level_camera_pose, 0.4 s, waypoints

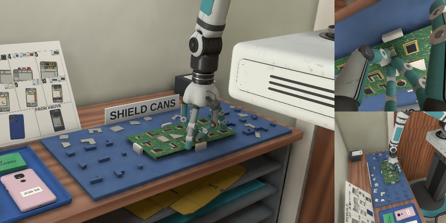R 110 425 959, 0 100 0, -78 0 63, 12, tips 0 -14 146, 91 -30 145, 6 8 144, -9 15 147, -89 -29 145. Base. Camera 474, 2 36 93, 100 -5 0
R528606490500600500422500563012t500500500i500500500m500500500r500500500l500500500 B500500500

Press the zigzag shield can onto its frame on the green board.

R528609490500600500424500565000t500506497i499500500r502493496
